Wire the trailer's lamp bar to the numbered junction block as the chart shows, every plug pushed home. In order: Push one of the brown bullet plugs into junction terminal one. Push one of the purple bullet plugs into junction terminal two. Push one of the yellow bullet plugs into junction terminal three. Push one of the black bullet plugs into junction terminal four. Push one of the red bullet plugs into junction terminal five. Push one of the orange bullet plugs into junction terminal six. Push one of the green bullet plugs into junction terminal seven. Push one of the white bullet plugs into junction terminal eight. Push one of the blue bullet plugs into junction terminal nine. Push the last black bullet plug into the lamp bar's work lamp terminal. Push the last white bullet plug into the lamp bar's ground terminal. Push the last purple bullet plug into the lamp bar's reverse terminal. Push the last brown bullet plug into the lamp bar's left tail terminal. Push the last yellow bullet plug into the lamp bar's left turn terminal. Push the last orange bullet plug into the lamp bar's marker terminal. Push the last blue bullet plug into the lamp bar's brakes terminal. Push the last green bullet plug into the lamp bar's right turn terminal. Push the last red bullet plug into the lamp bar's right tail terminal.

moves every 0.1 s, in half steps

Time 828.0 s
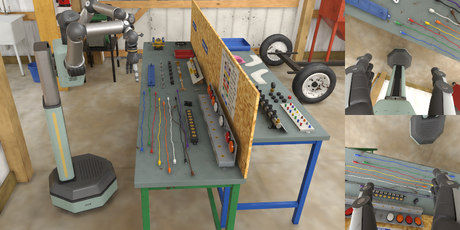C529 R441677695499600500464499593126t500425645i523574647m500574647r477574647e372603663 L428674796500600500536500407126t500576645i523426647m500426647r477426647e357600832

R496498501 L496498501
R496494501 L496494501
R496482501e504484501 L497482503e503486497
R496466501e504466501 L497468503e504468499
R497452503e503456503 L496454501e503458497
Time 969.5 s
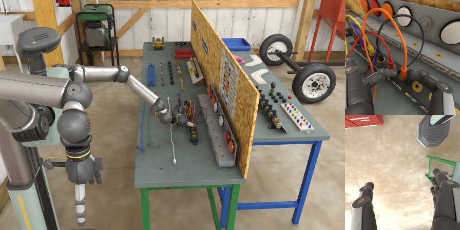C529 R440652411500600501494499600126t500425645i523574647m500574647r477574647e370578441 L531747670570546555562500421020t500519629i523399630m500482631r477397629e426665668

L500476502t500499500
L500478502498500500500t500500501i500498498
L499488502
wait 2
Lt500496500i500498498m500504500
L499500502t500495500m500505500
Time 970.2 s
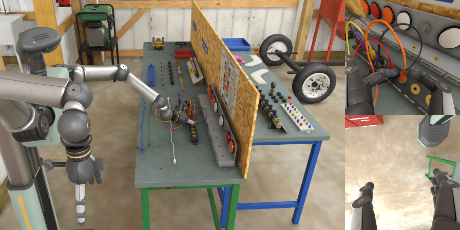C529 R440652411500600501494499600126t500425645i523574647m500574647r477574647e370578441 L531743671569547554562500421019t500519629i523399631m500483631r477397629e425663670

L500500502m500505500
L500500502t500496500i500498498m500504500
Lt500500499m500503498r500501501
Lt500495496i500501500m500510494r500504504
L498500500t500499500i500498498m500501500r500500501
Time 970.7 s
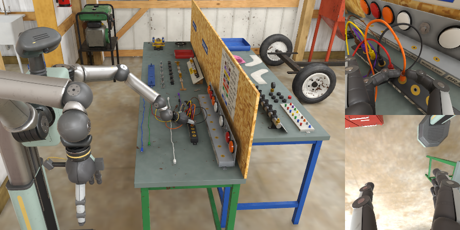C529 R440652411500600501494499600126t500425645i523574647m500574647r477574647e370578441 L532744671569547554562500421006t500514628i523401632m500490629r477398630e425663669

L496502501t500497499i500498498m500504499r500501501
Lt500493497i500499499m500509496r500503502
L494502499t500500501i500497498m500497502r500498498
L494504499
L494508501m500495502r500496496
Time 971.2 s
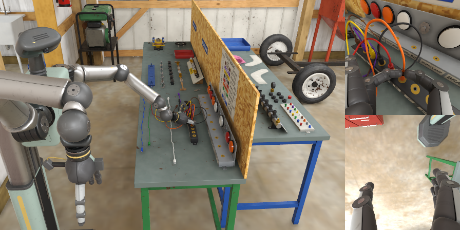C529 R440652411500600501494499600126t500425645i523574647m500574647r477574647e370578441 L531744670570547554562500421003t500512628i523401632m500491630r477401632e425663670

L495512503t500501501i500496497m500497501r500496496
L495518503m500499500
L495524503r500496496
L493528504m500501500
L493528506t500502503
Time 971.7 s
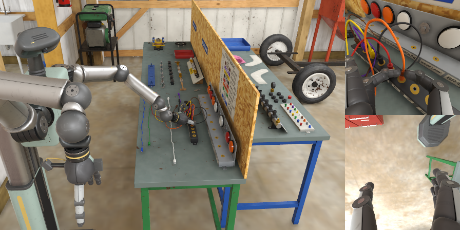C529 R440652410500600501494499600126t500425645i523574647m500574647r477574647e370578441 L532744670570546554562499422005t500512627i523399631m500488631r477401633e426664669

L496526507i500498498
L496516507t500502504r500496496
L495512505
L495512505
Lt500503504r500496496
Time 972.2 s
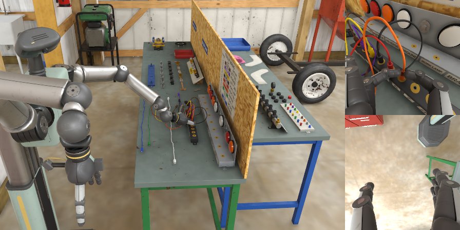C529 R440652410500600501494499600126t500425645i523574647m500574647r477574647e370578441 L531745670570547554562499421005t500512628i523399631m500489631r477402633e426664669

hold
Lt500503505
Lt500506505m500498500r500496496
L497510505t500510505m500494500
L497506505t500515504m500491500
L499504504t500517504m500492500
L500502500t500516503r500496496
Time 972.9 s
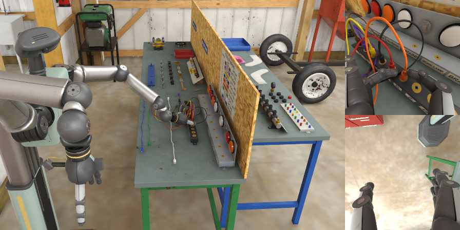C529 R440652411500600501494499600126t500425645i523574647m500574647r477574647e370578441 L531745671569547554562500421022t500522631i523399631m500482631r477402633e425664669

Lt500504499
L498492499t500497497
Lt500494498
Lr500496496
hold
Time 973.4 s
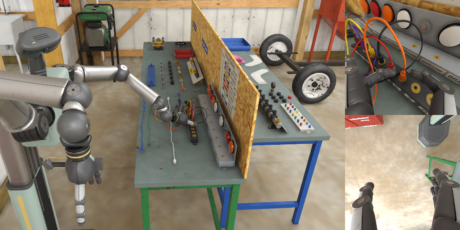C529 R440652411500600501494499600126t500425645i523574647m500574647r477574647e370578441 L531745670570547554562500421026t500524629i523399631m500479631r477402633e425664669

Lt500499500
hold
Lr500496496
L488484495
L476458487
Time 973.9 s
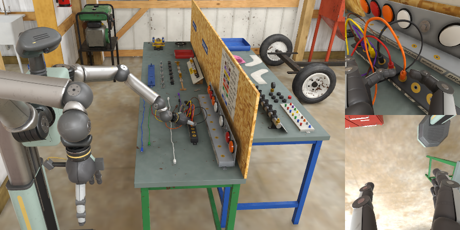C529 R440652411500600501494499600126t500425645i523574647m500574647r477574647e370578441 L531744670569547554562500421025t500522629i523399631m500479631r477403634e425663670

L463438474498500500500
L448430461494500499500r500496497
L451430464485502499500
L471430482472504496500
L480436492466508494500r500496496
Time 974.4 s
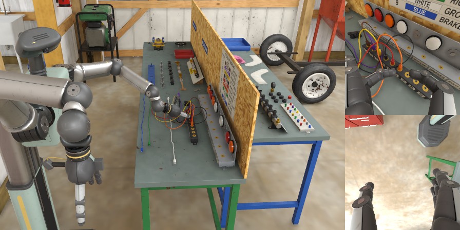C529 R440652411500600501494499600126t500425645i523574647m500574647r477574647e370578441 L520726662571552547560490421025t500522629i523399631m500479631r477401632e415658680

L473452492463510492500
L466464485463512492500r500496497
L456478480466512494500r500497498
L449488475464512496500r500496497
L444496472464510502500r500499499
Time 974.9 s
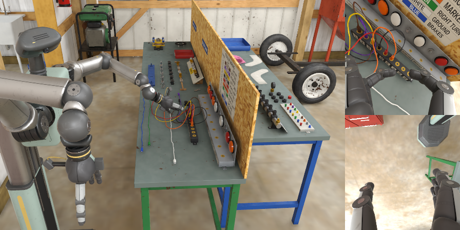C529 R440652411500600501494499600126t500425645i523574647m500574647r477574647e370578441 L511718657578560521551460424025t500522629i523399631m500479631r477398630e397653692

L442496471463506507500
L441498469463504511500
L441500469464502515500
L441498469465502517500
L441498469465500518500
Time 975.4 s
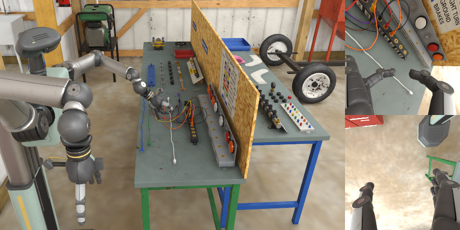C529 R440652411500600501494499600126t500425645i523574647m500574647r477574647e370578441 L495718648571570496554442440025t500522629i523399631m500479631r477398629e385651697

L444498470468498520500
L446498472468498522500
L446498472469498524500
L448496471471498523500
L448498473473496525500
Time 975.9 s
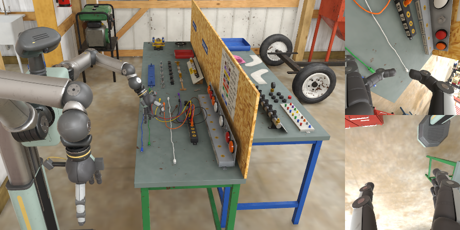C529 R440652411500600501494499600126t500425645i523574647m500574647r477574647e370578441 L480718639556579475568439460025t500522629i523399631m500479631r477398629e378649698

L451500475474494529500
L453504474476494530500
L460512477479494532500
L467522481483494533500
L474530486485492534500
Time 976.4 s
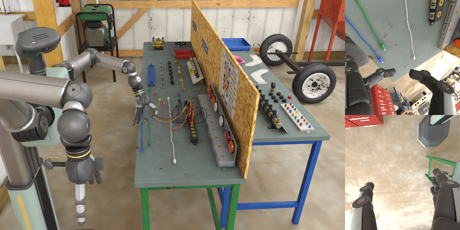C529 R440652411500600501494499600126t500425645i523574647m500574647r477574647e370578441 L468721632535585461586454477025t500522629i523399631m500479631r477398629e379649698

L484534492489490533500
L490534494492488535500
L495534495496486536500e557504482
L497534497498484535500
L500530500498484533500
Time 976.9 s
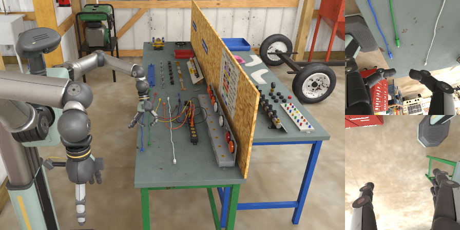C529 R440652411500600501494499600126t500425645i523574647m500574647r477574647e370578441 L466731631511590458598483491025t500522629i523399631m500479631r477398629e392651694

L500536500496484534500
L500544500493482532500
L500550500493484524500
L499556502495490515500
L499542502497496507500
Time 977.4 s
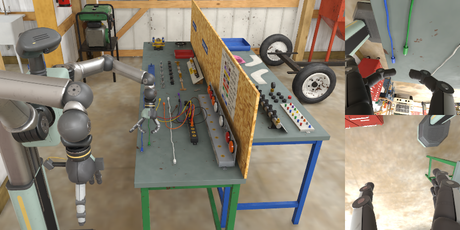C529 R440652411500600501494499600126t500425645i523574647m500574647r477574647e370578441 L465744631494588453599509505025t500522629i523399631m500479631r477398629e403656689

L498518500
hold
hold
hold
hold
hold
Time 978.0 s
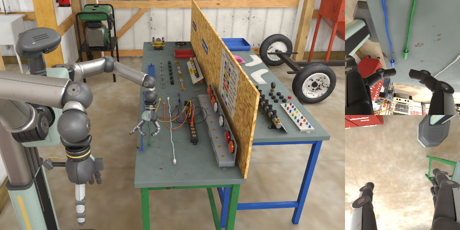C529 R440652411500600501494499600126t500425645i523574647m500574647r477574647e370578441 L465746631494588453599510505025t500522629i523399631m500479631r477398629e403657688

L500498498
hold
hold
hold
L496520499
L495542497500498500500
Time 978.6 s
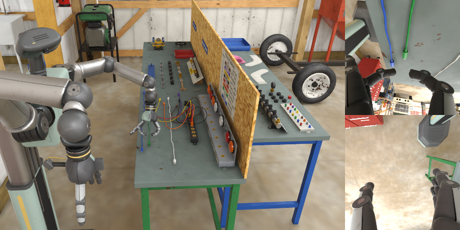C529 R440652411500600501494499600126t500425645i523574647m500574647r477574647e370578441 L465748630494588453599510505025t500522629i523399631m500479631r477398629e404658688

L497554497
L498552499500498500500
L498542499
L498528500
L498514500
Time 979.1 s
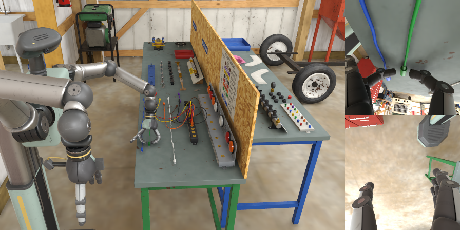C529 R440652411500600501494499600126t500425645i523574647m500574647r477574647e370578441 L465760630494588453599510507025t500522629i523399631m500479631r477398629e406663686

L498504500
hold
hold
L496502499t500499500i500498498m500502500
L495502497t500496500m500505500
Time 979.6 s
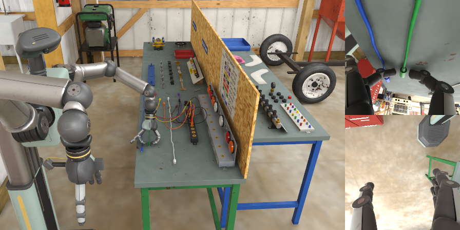C529 R440652411500600501494499600126t500425645i523574647m500574647r477574647e370578441 L465761629495588453599510507024t500522628i523399631m500480631r477398629e406664686

L495502495m500505500
L497502495i500498498m500505500
Lt500497501m500505500
L495500497m500505500
Lt500497501m500505500
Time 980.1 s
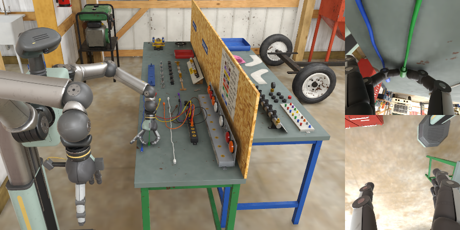C529 R440652411500600501494499600126t500425645i523574647m500574647r477574647e370578441 L465761629495588453599510507012t500517629i523400631m500488631r477398629e406664686

Lt500497501m500505500
L496498501t500497498i500498498m500506496
L496494501t500489493i500501500m500520486r500503503
L498486499t500481486i500504503m500529474r500506505
L498476499t500485489i500507505m500525480r500506505
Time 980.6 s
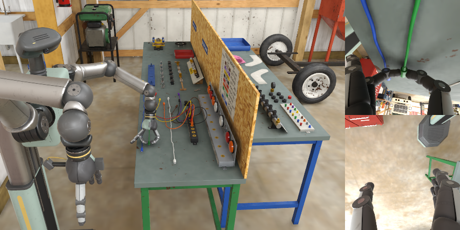C529 R440652411500600501494499600126t500425645i523574647m500574647r477574647e370578441 L465759628494588453599510507008t500515628i523405636m500490630r477401633e405663686

L498466500t500486492i500507505m500522485r500506505
L498458500t500489494i500504503m500518489r500506505e495478505
L498452500r500506505e493476506
L498452500r500506505e495480505
L496470501e497488503
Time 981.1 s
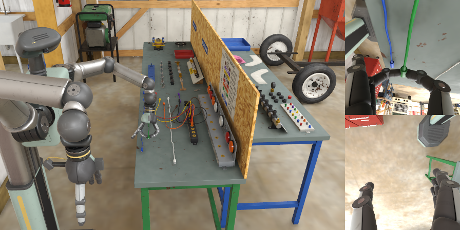C529 R440652411500600501494499600126t500425645i523574647m500574647r477574647e370578441 L465748628495588453599510507008t500515629i523412640m500490631r477410640e404658688

L498488500
Lr500502501
Lr500503502
hold
L498494500500500498500t500489493r500503502
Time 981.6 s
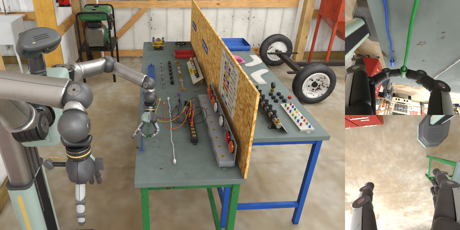C529 R440652411500600501494499600126t500425645i523574647m500574647r477574647e370578441 L465747628494588453599510507008t500515629i523411640m500490631r477414642e404658688

L496468501504506493500r500501500
L496440501509510486500
L496430499509514477500
L496432499507518470500r500503501
L496438499504518466500r500505502
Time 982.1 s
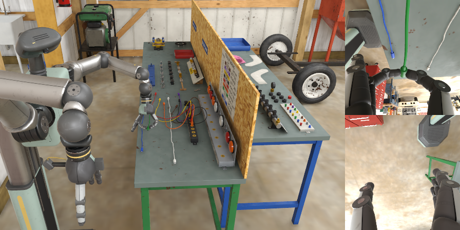C529 R440652411500600501494499600126t500425645i523574647m500574647r477574647e370578441 L465732628507591459599490495008t500515629i523411640m500490631r477417643e397652692

L496444501504516466500
L500448502504516466500r500505502
L503452503504516466500
L508454508506512466500
L517454512508510465500
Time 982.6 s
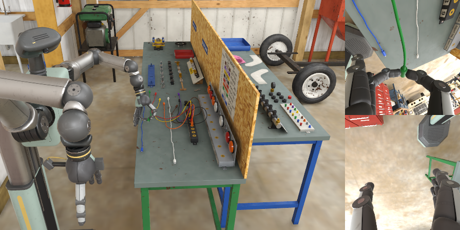C529 R440652411500600501494499600126t500425645i523574647m500574647r477574647e370578441 L467718630531587461589460480008t500515629i523411640m500490631r477422645e383649697

L533460517511508467500
L551466525517504467500
L565482532521502468500
L572494534524502470500
L572500536527502473500t500487492m500522485
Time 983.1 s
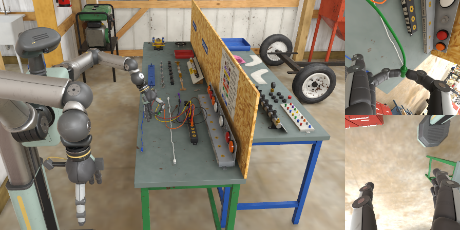C529 R440652411500600501494499600126t500425645i523574647m500574647r477574647e370578441 L484713638553581474574441467008t500515629i523411640m500490631r477422645e383648697

L570500535529500475500t500484490m500525482e533498492
L567500533531500476500t500482488m500528478
L565498532532500478500t500480485m500530474
L565500532532500480500t500478483m500533470
L565500532533500482500t500478482m500534468
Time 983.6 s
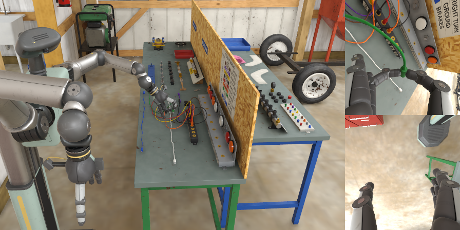C529 R440652411500600501494499600126t500425645i523574647m500574647r477574647e370578441 L503713647569573496561440448007t500515629i523411640m500490631r477422645e392649694

L563500532535498483500
L563500530535496483500
L560500529536496485500
L560500527537496489500
L558506527537494491500
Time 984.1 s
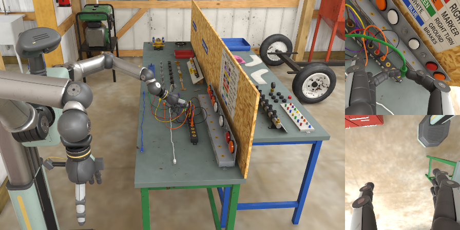C529 R440652411500600501494499600126t500425645i523574647m500574647r477574647e370578441 L521713656577561521556454431007t500515629i523411640m500490631r477422645e404652689

L555514526536492496500
L544526520535492502500
L534538515536492506500e565508452
L521548509537494508500
L511554504535496510500
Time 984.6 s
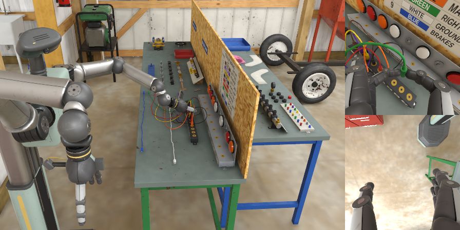C529 R440652411500600501494499600126t500425645i523574647m500574647r477574647e370578441 L531723661572552545561481423007t500515629i523411640m500490631r477422645e420655677

L504564501535496510500t500479483m500532470
L500570500532498507500t500481485i500501500m500530473r500501501
L498568500521502503500t500484488i500501501m500526479r500502501
L498554500510502500500t500485490m500525481
L496530501t500488492i500504502m500520486r500503501
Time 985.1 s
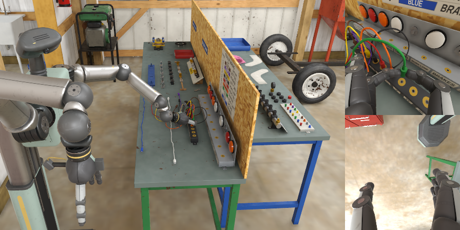C529 R440652411500600501494499600126t500425645i523574647m500574647r477574647e370578441 L532739661570545555562500421007t500515629i523412641m500490631r477424646e428661667

Lt500489493i500502501m500519487r500501500
Lr500499500
L498498500i500502501
L498502500
L498514499
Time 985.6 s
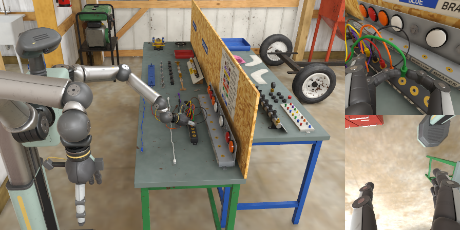C529 R440652411500600501494499600126t500425645i523574647m500574647r477574647e370578441 L532740661570545555562500421007t500515629i523416643m500490631r477423646e429662666

L497528497
L498530499502500501500
L498524500
L498518500
L496516501
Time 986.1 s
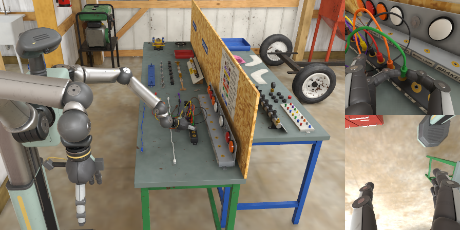C529 R440652411500600501494499600126t500425645i523574647m500574647r477574647e370578441 L532747661570545556562501421007t500515629i523417643m500490631r477423646e430665663

L496510501
L496508501
L497508503t500487491i500501500m500522484r500499499
L498508500t500484489m500525480
L498508500t500482487i500501500m500528476
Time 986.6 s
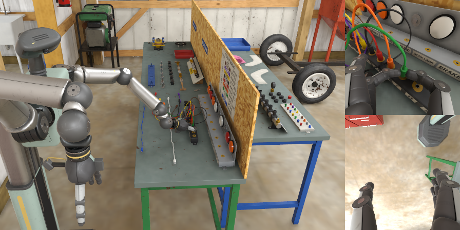C529 R440652411500600501494499600126t500425645i523574647m500574647r477574647e370578441 L532748661570544556562501421007t500515629i523418643m500490631r477423645e431666662

Lt500480485i500503501m500530473
Lt500478483i500504501m500533469
Lt500478482i500503501m500534467
hold
hold
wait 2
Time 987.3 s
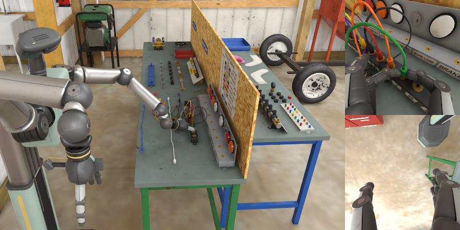C529 R440652411500600501494499600126t500425645i523574647m500574647r477574647e370578441 L532749661570544556562501421007t500515629i523422645m500490631r477422645e431666662

hold
L498502500
L498504500
L496506501
L496506501
L496508501
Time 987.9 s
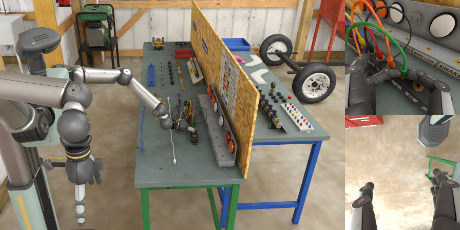C529 R440652411500600501494499600126t500425645i523574647m500574647r477574647e370578441 L532749661570544556562501421007t500515629i523422645m500490631r477422645e431666662

L496508501
L496510501
L496512499
L496514499
L496516499
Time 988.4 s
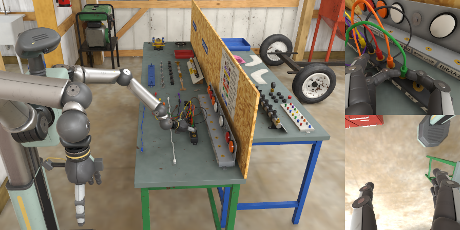C529 R440652410500600501494499600126t500425645i523574647m500574647r477574647e370578441 L532750661570544556562501422007t500515629i523422645m500490631r477422645e431667661

hold
hold
L496512501t500488492m500521486
L496508501t500501500m500501500
L496504501m500500501
L498500500t500501500m500499500
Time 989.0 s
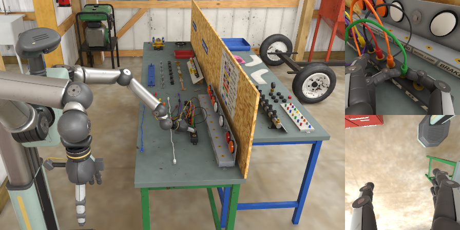C529 R440652411500600501494499600126t500425645i523574647m500574647r477574647e370578441 L532750660570545556562501421009t500516629i523422645m500489632r477422645e431667662

Lt500501500m500499500
Lt500502500m500499499
Lt500506500i500498499m500495499r500498499
Lt500509500i500488494m500490499r500488494
L498498500t500507500i500483491r500486492
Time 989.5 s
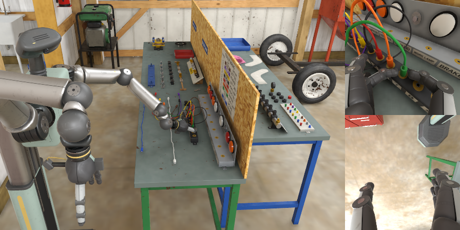C529 R440652411500600501494499600126t500425645i523574647m500574647r477574647e370578441 L532750661570545556562501421022t500522629i523415642m500482631r477416642e431666662

Lt500503500i500486492m500495500r500483490
Li500488491r500486490
Lt500499501i500492494r500490493
Li500493494r500494495
hold
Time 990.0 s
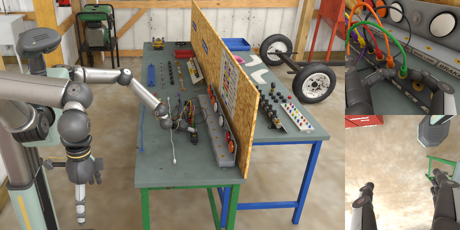C529 R440652411500600501494499600126t500425645i523574647m500574647r477574647e370578441 L532750660570545556562501421026t500523629i523399631m500479631r477398630e431666662

Lt500499500
Lr500498498
Li500499499r500497497
L493490497
L481466490
L468444479498500499500r500496497
